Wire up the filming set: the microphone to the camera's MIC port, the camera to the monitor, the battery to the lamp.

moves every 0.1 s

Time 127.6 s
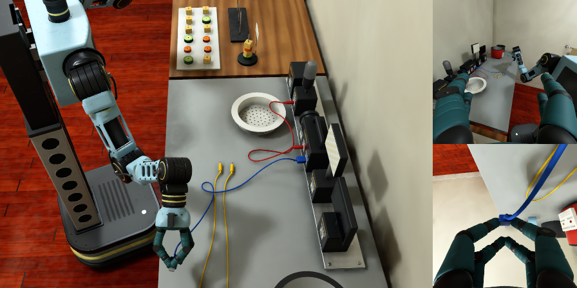C550 R475754360497564423600500496014t518486630i519516631m481505629r481495630e436767444 L465688575523522405404489474112t519566631i519434631m481434631r481566631e403735628

B486440534
B487444532
B487450529
B489458524
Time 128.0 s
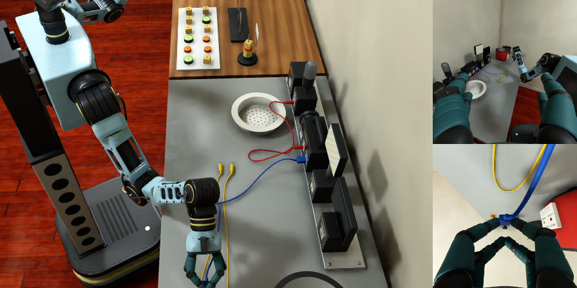C550 R495754346504564424600500506014t518486630i519516631m481505629r481495630e448767426 L464688559532522408407489465112t519566631i519434631m481434631r481566631e397735606

B491467518
B494478513
B497489507
hold
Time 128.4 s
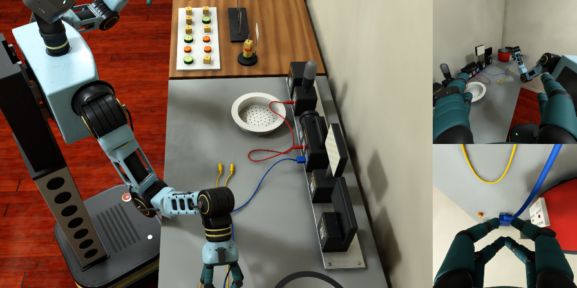C550 R504754340508564424599500510014t518486630i519516631m481505629r481495630e453767418 L464688552536522409409489461112t519566631i519434631m481434631r481566631e395735596

hold
hold
hold
Rt500528485i500456466
